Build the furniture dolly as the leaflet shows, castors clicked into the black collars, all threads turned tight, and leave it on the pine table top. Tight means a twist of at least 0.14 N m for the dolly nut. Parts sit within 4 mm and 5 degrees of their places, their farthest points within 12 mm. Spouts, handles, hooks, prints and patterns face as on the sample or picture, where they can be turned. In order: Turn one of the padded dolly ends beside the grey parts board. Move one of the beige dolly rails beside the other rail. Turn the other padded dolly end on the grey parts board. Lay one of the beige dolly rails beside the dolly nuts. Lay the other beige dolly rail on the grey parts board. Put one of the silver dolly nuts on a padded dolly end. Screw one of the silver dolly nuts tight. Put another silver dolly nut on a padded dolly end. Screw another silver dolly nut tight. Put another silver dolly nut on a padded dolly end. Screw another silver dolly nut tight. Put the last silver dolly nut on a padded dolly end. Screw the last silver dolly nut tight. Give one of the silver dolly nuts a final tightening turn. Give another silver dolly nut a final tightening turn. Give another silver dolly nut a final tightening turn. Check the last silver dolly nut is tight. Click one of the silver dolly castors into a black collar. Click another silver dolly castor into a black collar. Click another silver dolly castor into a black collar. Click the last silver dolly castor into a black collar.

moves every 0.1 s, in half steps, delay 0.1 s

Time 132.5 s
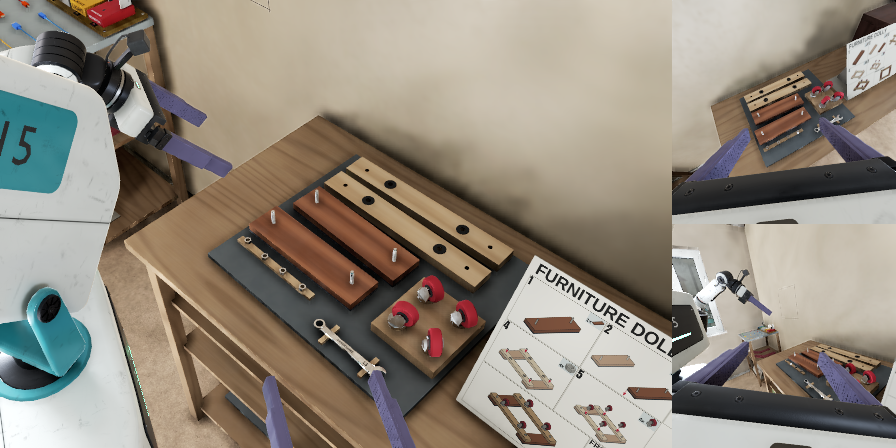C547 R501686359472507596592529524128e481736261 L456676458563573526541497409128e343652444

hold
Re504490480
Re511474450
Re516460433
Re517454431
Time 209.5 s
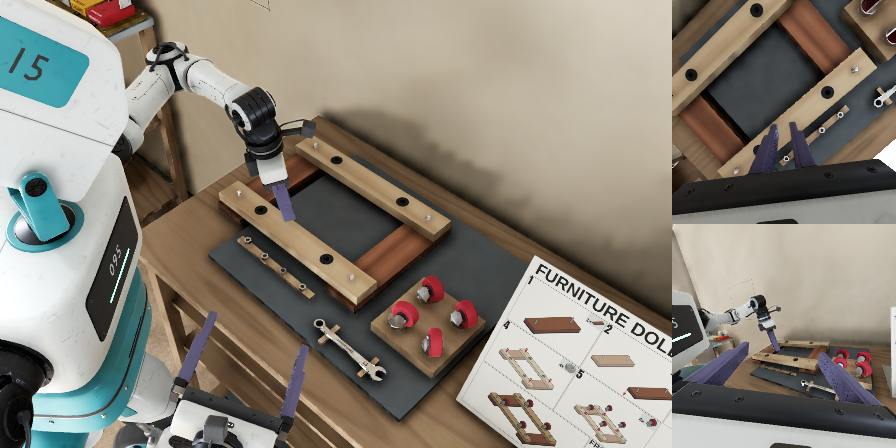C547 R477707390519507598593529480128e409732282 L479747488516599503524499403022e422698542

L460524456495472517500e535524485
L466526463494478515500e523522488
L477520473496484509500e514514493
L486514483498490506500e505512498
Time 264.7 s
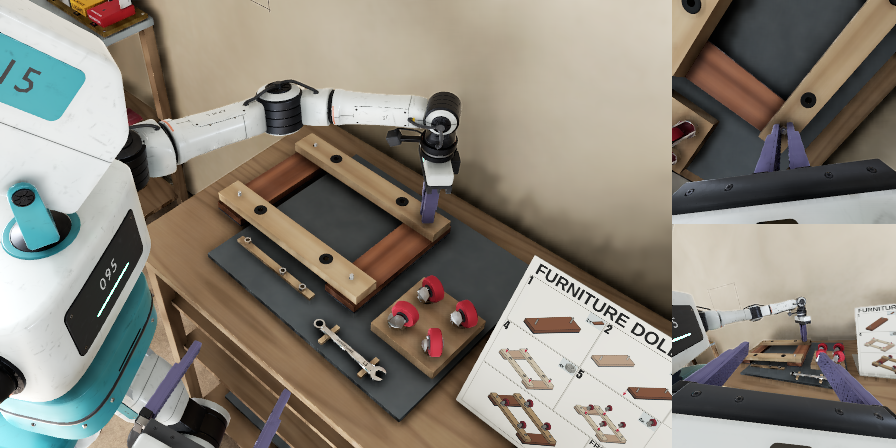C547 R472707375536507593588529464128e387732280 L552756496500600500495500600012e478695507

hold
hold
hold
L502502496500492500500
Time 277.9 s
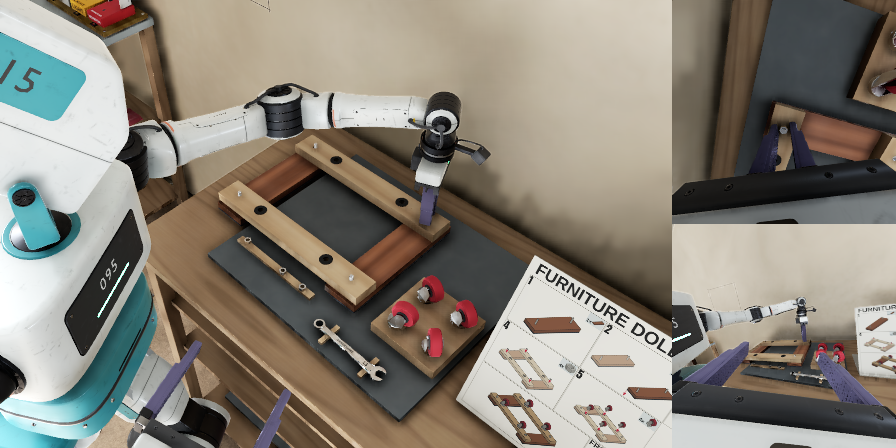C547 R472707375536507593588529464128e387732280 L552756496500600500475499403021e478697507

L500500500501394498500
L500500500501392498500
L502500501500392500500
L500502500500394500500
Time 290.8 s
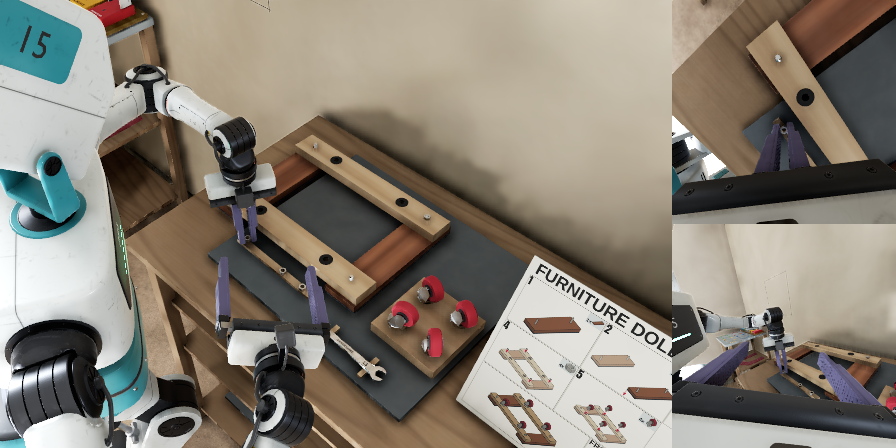C547 R477707421484507599595529513128e451732297 L459763487500600500596500530012e407708540

L526458485500496500500
L542458473500494500500e556472483
L563464460500492500500e573462473
L580470452500488500500e582456462
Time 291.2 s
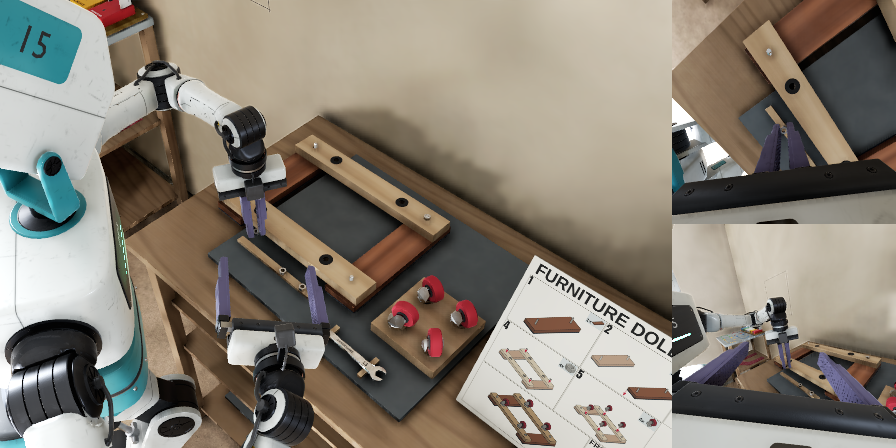C547 R477707421484507599595529513128e451732297 L466754482500600500595500532012e415705538

L589476447500488500500e586468448
L591480446501488498500e580482441
L592486444501488498500e574486436
L592486444499486497500
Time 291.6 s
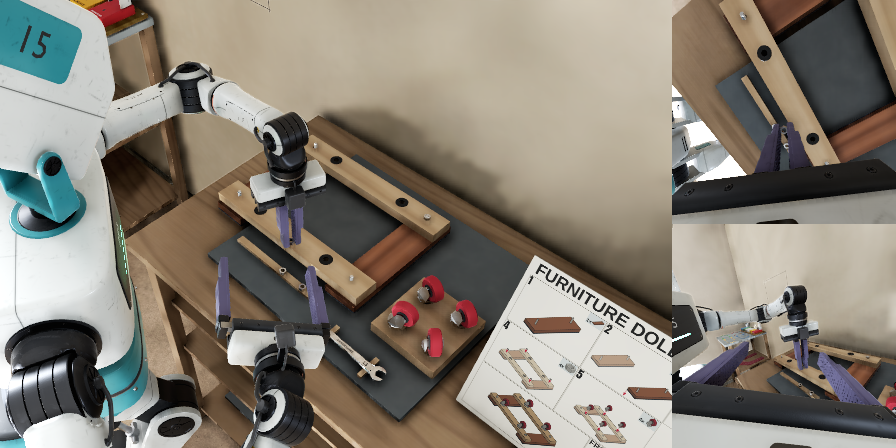C547 R477707421484507599595530513128e451732297 L485749471499600500591501541012e434698526

L593488442499486497500
L591490446499488497500
L582494451501490498500
L568496460501490498500
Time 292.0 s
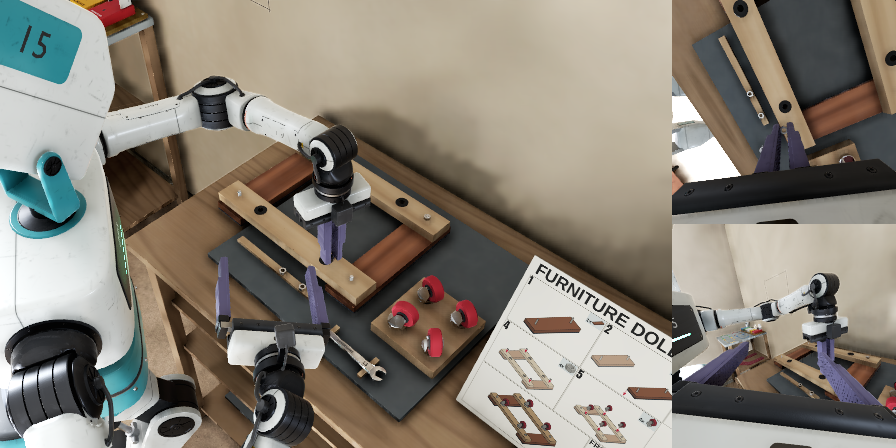C547 R477707421484507599595529513128e451732297 L505746458499600500587501550012e449694509

L548500471
L531500483500496496500
L517500492
hold
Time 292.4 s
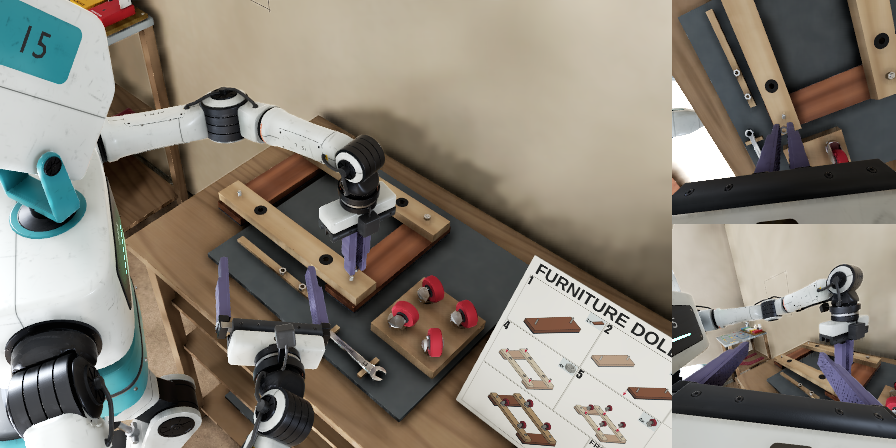C547 R477707421484507599595529513128e451732297 L514745453500600500584500554012e455691497

hold
hold
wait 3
L498506504
L496510509
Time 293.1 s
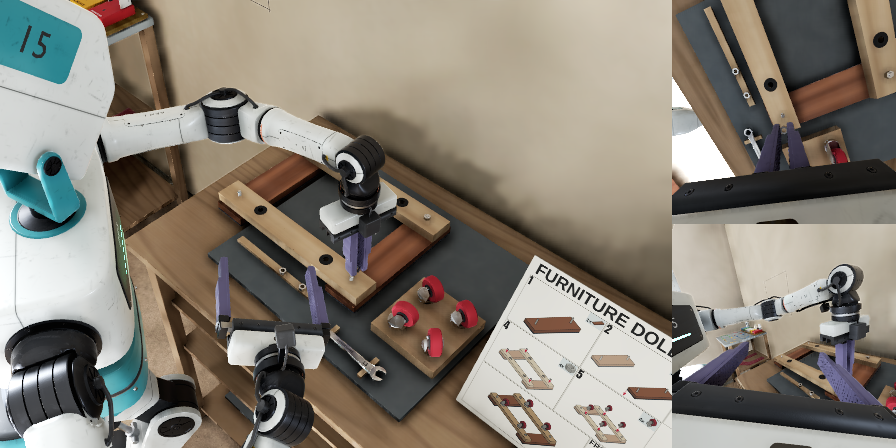C547 R477707421484507599595530513128e451732297 L514746452500600500584500554012e455691497

L493516512
L491522516
L491524516
L493522510499500502500
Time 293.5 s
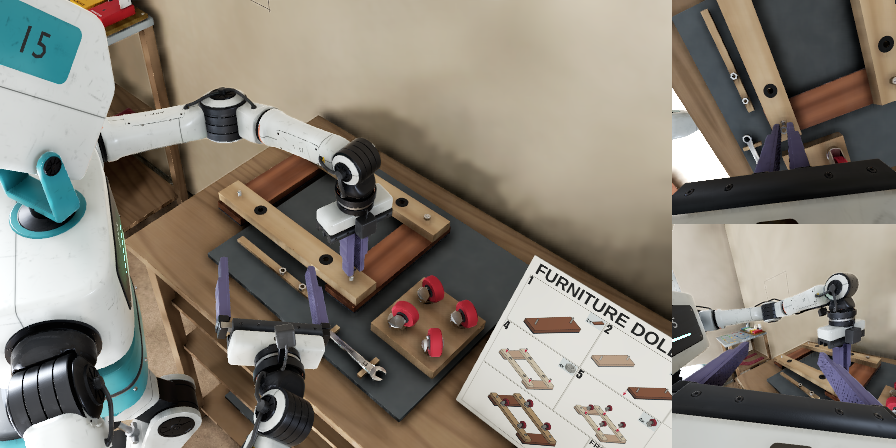C547 R477707421484507599595529513128e451732297 L512750455500600500584500554012e453694500

L498518506
L499514502
L499510502
L500506500
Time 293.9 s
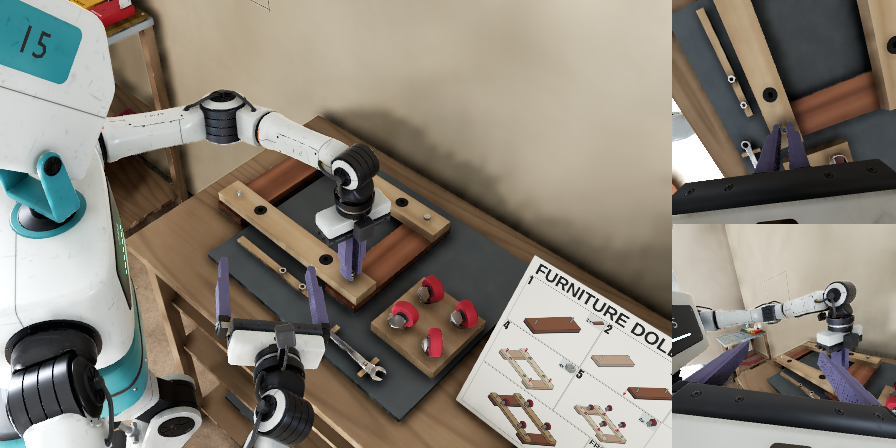C547 R477707421484507599595530513128e451732297 L512753456500600500584500554012e453696501

L501504498
hold
L500500500
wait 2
L500502500
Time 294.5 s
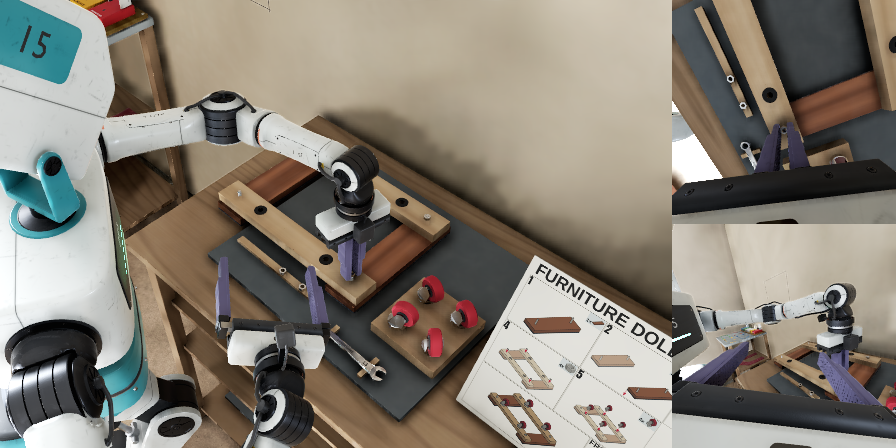C547 R477707421484507599595529513128e451732297 L512754456500600500584500554012e452696501

L500506500500508500500
L500504500500546500500
L500504500500586500500
L500504500500606500500
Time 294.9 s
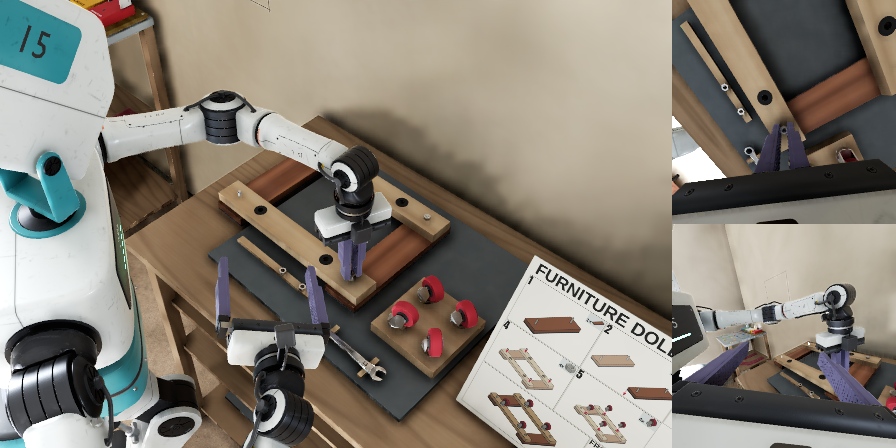C547 R477707421484507599595529513128e451732297 L512754456500600500595500533012e452696501

L500504500500608500500
L500504500500610500500
L500504500500610500500
L501504498500610500500
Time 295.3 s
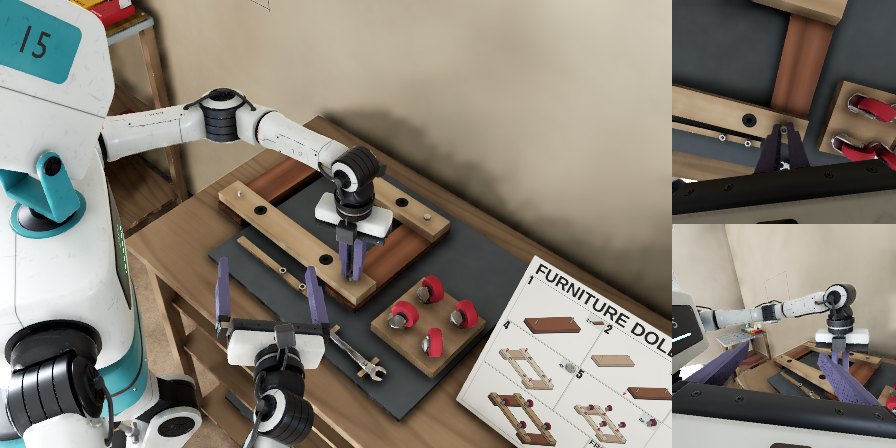C547 R477707421484507599595529513128e451732297 L512754457500600500589500453012e452695502

L501502498500610500500
L499502497500608500500
L499502497500608500500
L499504497500610500500
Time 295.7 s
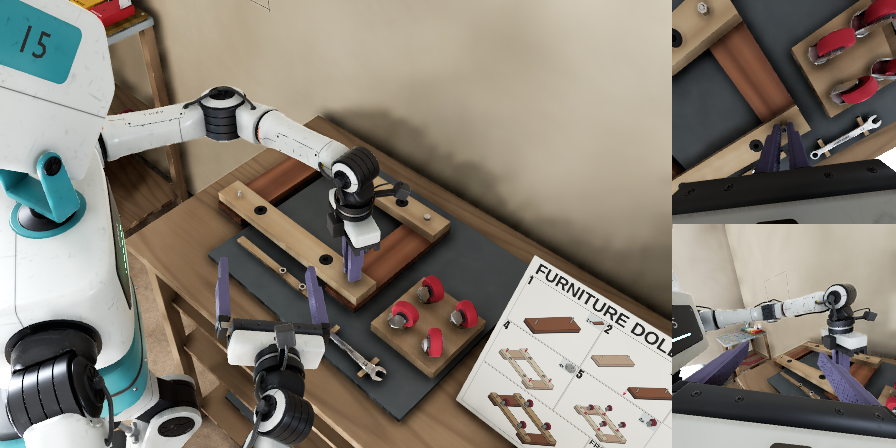C547 R477707421484507599595530513128e451732297 L512754456500600500527500404012e453694502

L499504497500610500500
L498504499500608500500
L499502502502608501500
L499502502502610501500
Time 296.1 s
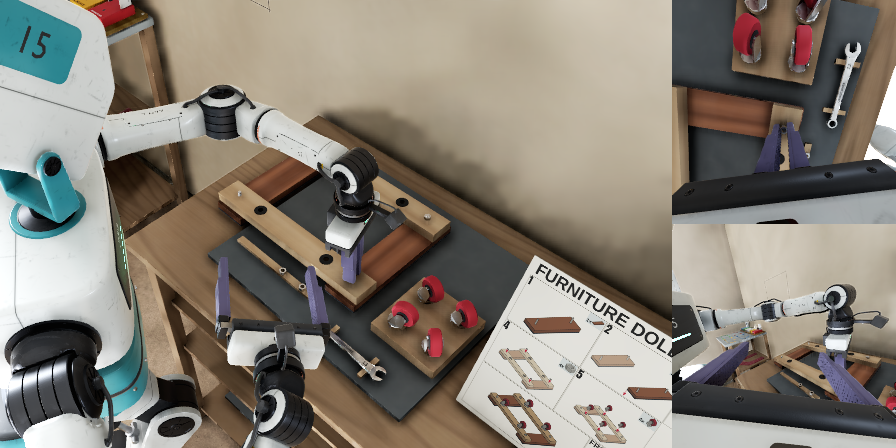C547 R477707421484507599595529513128e451732297 L512755456501600500447500415012e453693502

L499502502502610501500
L499502502499608502500
L499502502499608502500
L497502501502608501500
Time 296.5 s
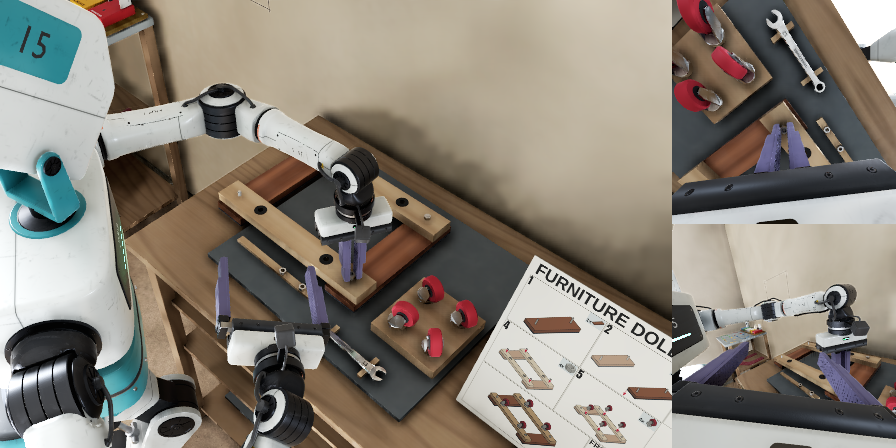C547 R477707421484507599595529513128e451732297 L512755456500600499402500481012e453693502

L497502501502608501500
L497502501500610500500
L497502503499610502500
L497502503501608503500
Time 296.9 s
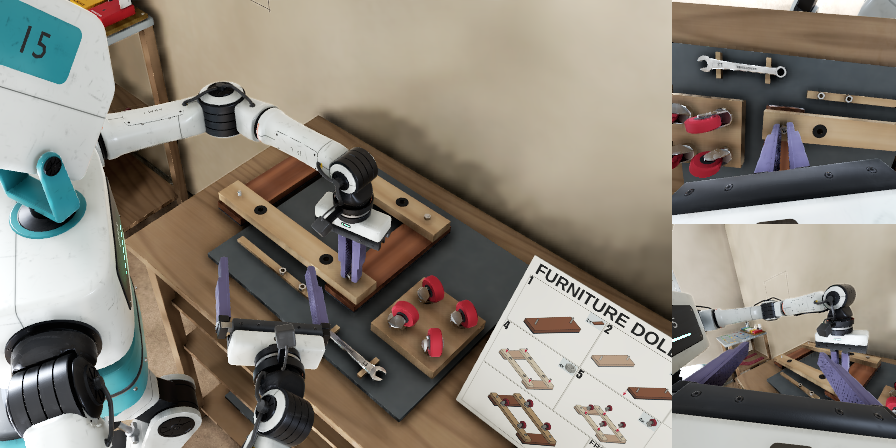C547 R477707421484507599595529513128e451732297 L512755456501600499419501559012e452692502

L498502504502608501500
L498502504502610501500
L498502504502610501500
L498502504502608501500
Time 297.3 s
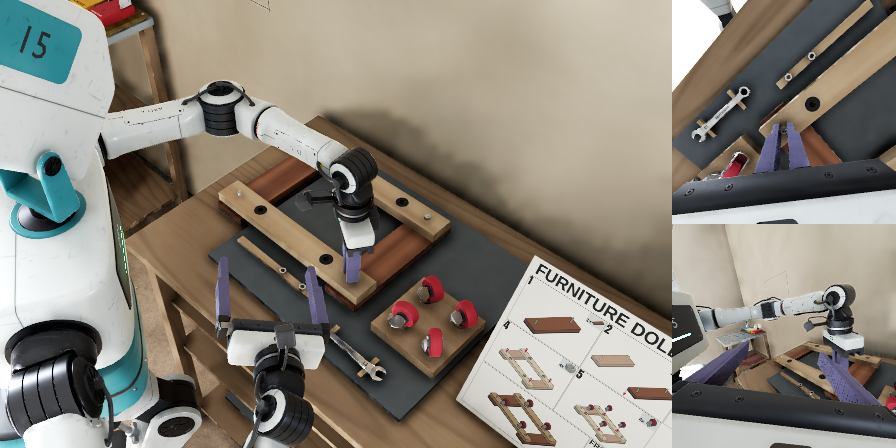C547 R477707421484507599595529513128e451732297 L512755456501600499488501599012e452691502

L498502504502600501510
L498502504501562503509
L498502504501522503500
L500500500500504500500
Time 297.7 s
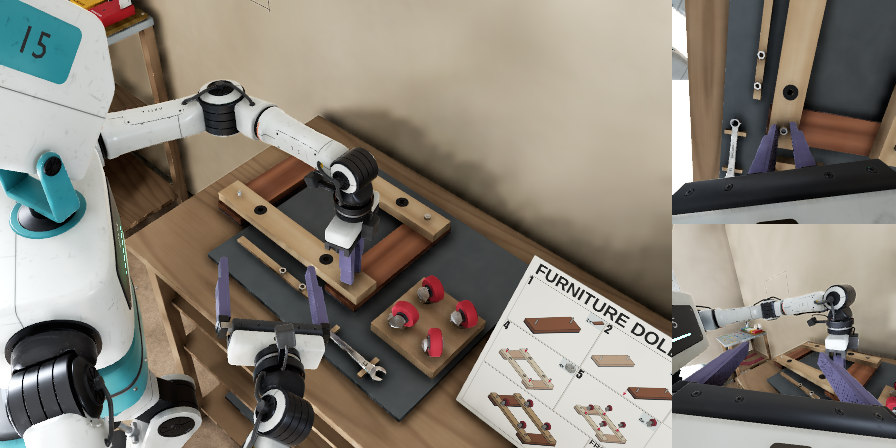C547 R477707421484507599595529513128e451732297 L512755456500600500545500589022e452691502

L500500500500492500500
L500500500500454500500
L501500498500416500500
L503500499500398500500
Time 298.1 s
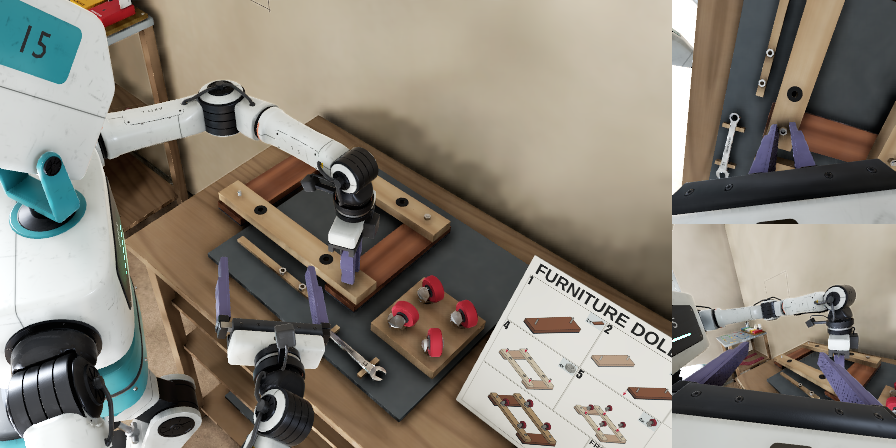C547 R477707421484507599595529513128e451732297 L512755456500600500524500597021e452691502

L503500499500394500500
L500500500500392500500
L500500500500392500500
L500500500500394500500
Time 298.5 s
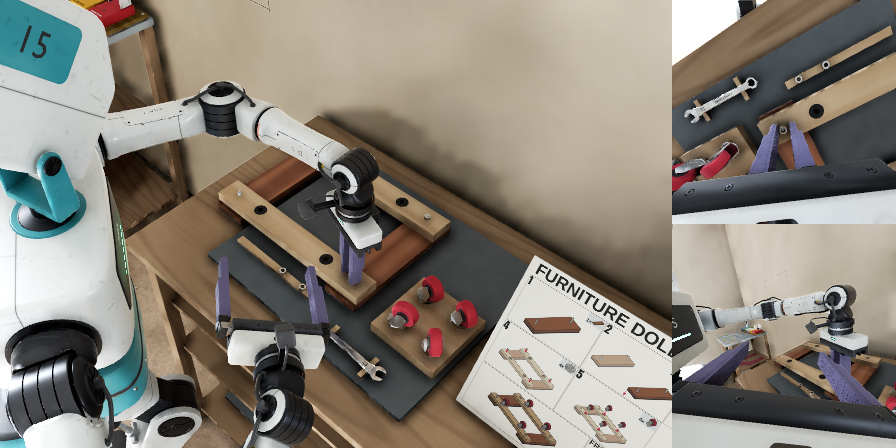C547 R477707421484507599595529513128e451732297 L512755456500600500447500585021e453692502

L500500500500394500500
L500500500500392500500
L500500500500392500500
L500500500500394500500
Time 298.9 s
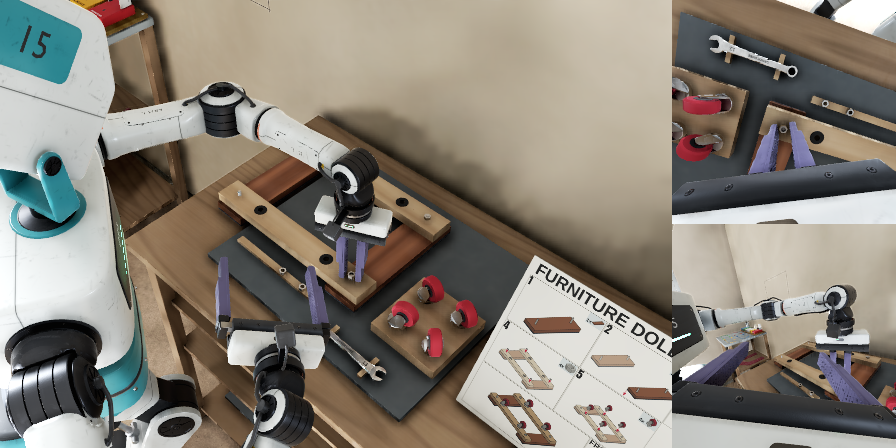C547 R477707421484507599595529513128e451732297 L512755456500600500402500520021e453692502

L500500500500394500500
L500500500500394500500
L501500498500394500500
L501500498500392500500e497510501
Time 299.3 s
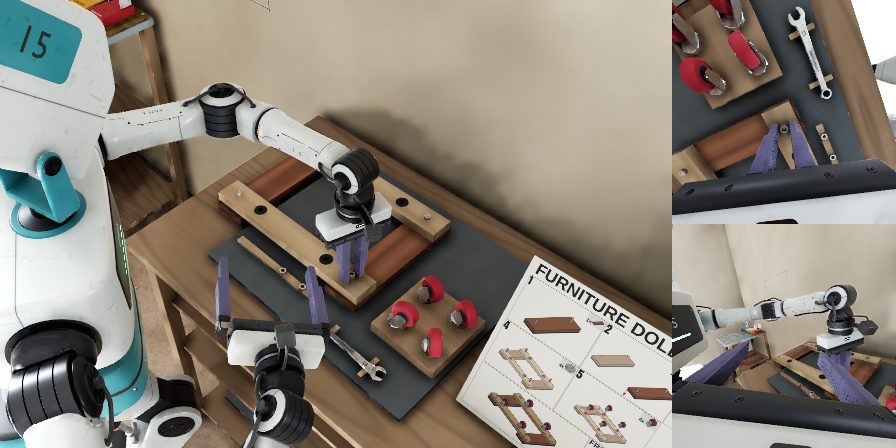C547 R477707421484507599595529513128e451732297 L512755456500600500417500444021e453692502

L500500500500392500500
L499500502500394500500
L500500500500394500500
L500500500500394500500
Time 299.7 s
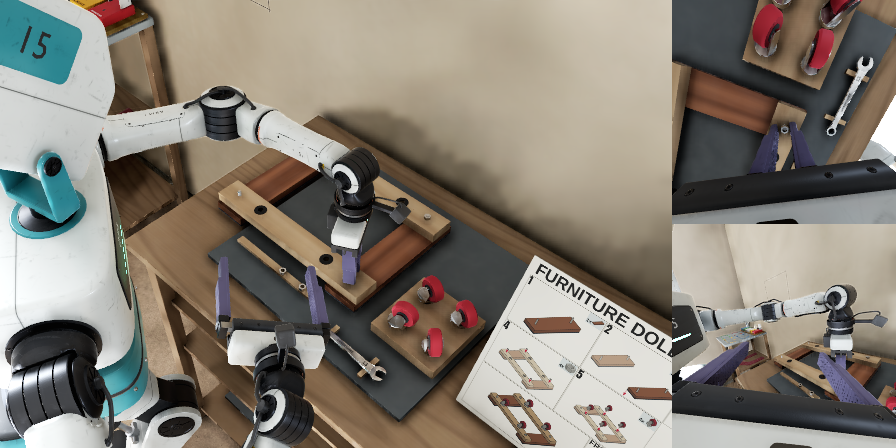C547 R477707421484507599595530513128e451732297 L512755456500600500484500401021e453694502

L500500500500392500500
L500500500500392500500
L500500500500394500500
L500500500502394501500
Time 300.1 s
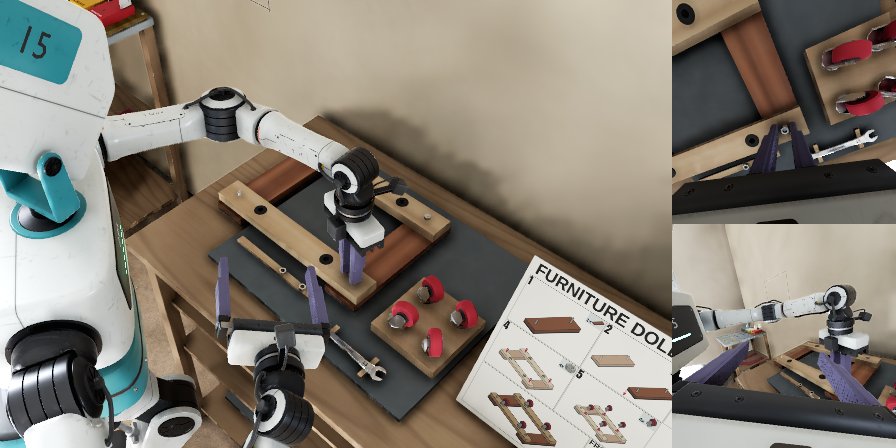C547 R477707421484507599595529513128e451732297 L512755456500600499560500420021e452694502

L500500500502394501500
L500500500500394500500
L500500500500400500500
L500500500500436500500
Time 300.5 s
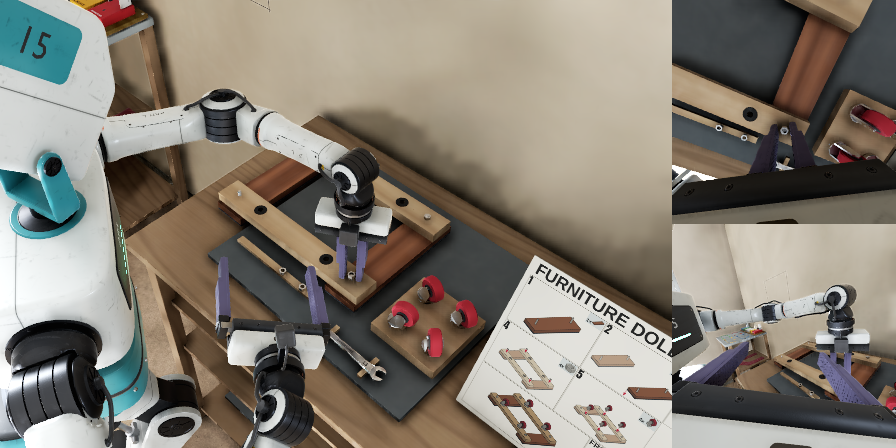C547 R477707421484507599595529513128e451732297 L512755456500600500599500487021e453695501

hold
hold
L500500500500500500495
hold
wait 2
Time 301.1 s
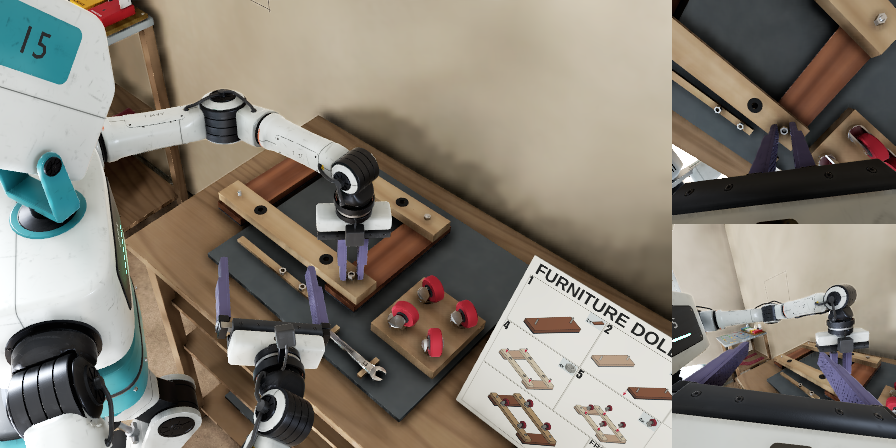C547 R477707421484507599595529513128e451732297 L512755456500600500600500506021e453696501

hold
L500500500500500500495
hold
L500500500500500500496
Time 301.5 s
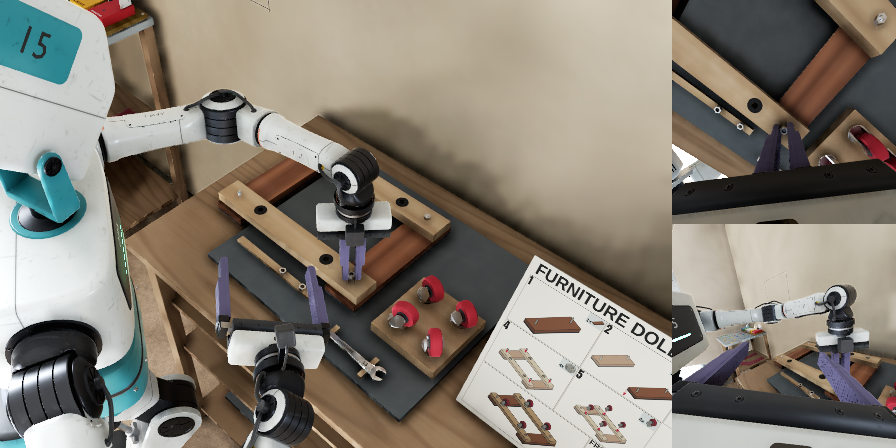C547 R477707421484507599595529513128e451732297 L512755456500600500600500506012e453695501

hold
hold
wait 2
L500500500500546500500
L500500500500590500500
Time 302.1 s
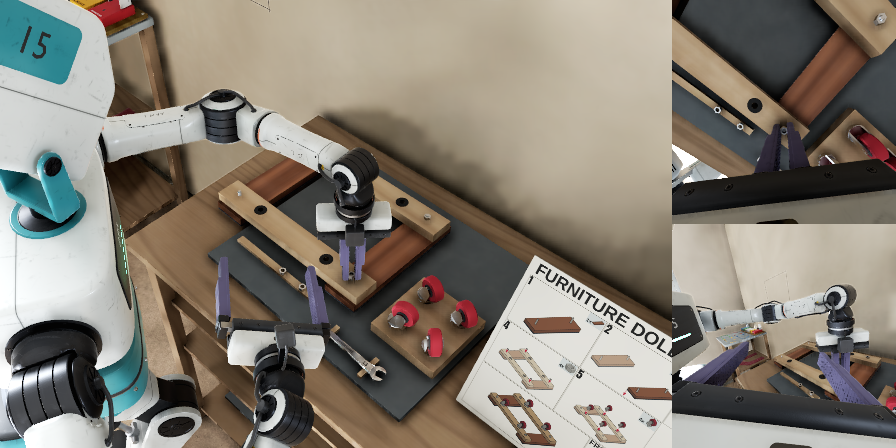C547 R477707421484507599595529513128e451732297 L512755456500600500600500502012e453695501

L500500500500606500500
L498500499500606500500
L498500499500606500500
L497500501499608502500
